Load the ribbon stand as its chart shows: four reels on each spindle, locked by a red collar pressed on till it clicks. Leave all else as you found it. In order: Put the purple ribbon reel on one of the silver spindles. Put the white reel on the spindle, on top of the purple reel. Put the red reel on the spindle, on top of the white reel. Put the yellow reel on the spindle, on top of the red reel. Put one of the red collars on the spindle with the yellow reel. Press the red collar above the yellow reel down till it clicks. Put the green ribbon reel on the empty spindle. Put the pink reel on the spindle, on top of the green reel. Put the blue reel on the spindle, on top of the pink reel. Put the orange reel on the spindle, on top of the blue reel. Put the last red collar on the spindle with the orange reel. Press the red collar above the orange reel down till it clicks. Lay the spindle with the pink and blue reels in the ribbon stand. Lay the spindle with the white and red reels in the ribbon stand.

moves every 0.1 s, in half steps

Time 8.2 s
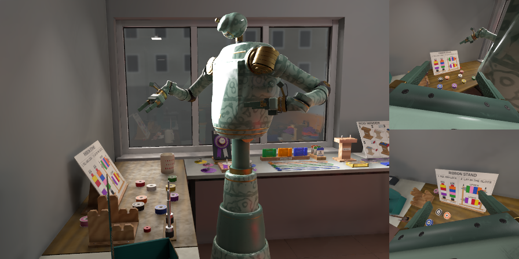C508 R425536670430557458449500586110e493517758 L559525576411507545546512588110e651511609

B494515497
B491519497
B489524496
B487528495
B486532494
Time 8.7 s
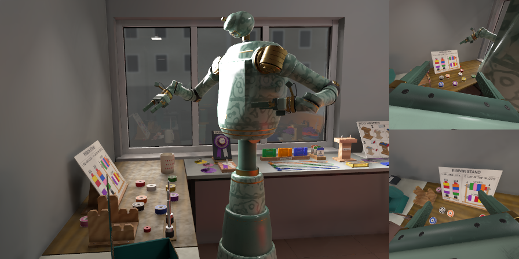C508 R433536665429557459450500586110e504517751 L566525569412507546547512588110e659511599

B484535493
B483537493
B483538493
B483539493
B483538493
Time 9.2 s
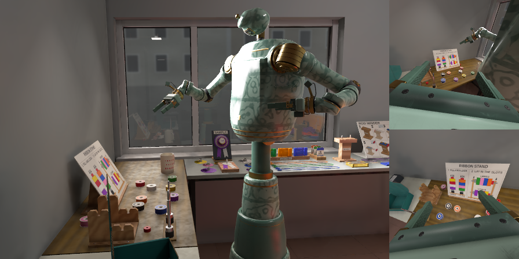C508 R449536654428557461452500588110e522517738 L579525555413507548549512586110e673511582

B483537493
B484535493
B485533494
B486530494
R498500501 B488525495
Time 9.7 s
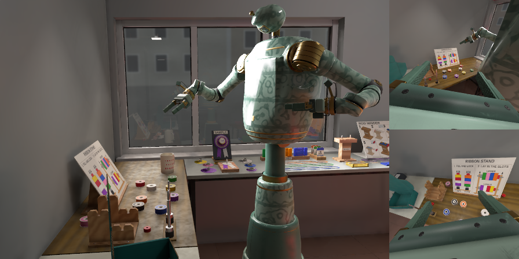C508 R465536642427557462454500589110e539517725 L592525541414507550551512585110e686511566

B491520496
B493515497
B495510498
B498505499
hold
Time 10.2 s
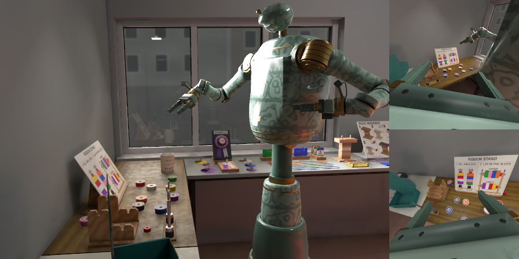C508 R472536637427557463455500589110e545517720 L598525534415507552552512585110e691511560

hold
hold
hold
hold
hold
